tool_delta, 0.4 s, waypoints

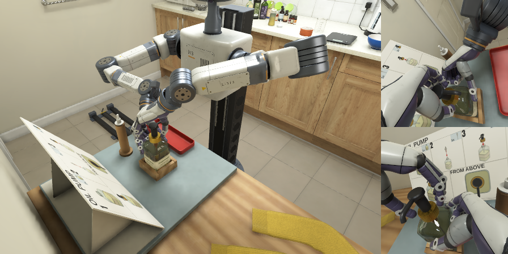R -134 560 623, 51 58 -63, -78 1 -63, 53, tips 15 0 126, 15 93 127, 6 43 73, -10 41 65, -21 39 59. L -122 499 611, 0 100 0, 97 0 -23, 42, tips 15 -18 124, 21 -75 125, 4 -75 125, -12 -76 122, -28 -78 109. Base. Camera 678, 0 61 79, 100 1 0

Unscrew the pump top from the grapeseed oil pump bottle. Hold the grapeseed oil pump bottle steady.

R495500507500500500495t500505499i500495499m500500501r500500501l500500500 L500500509500500500490t500499500i500507500m500507500r500507500l500506500
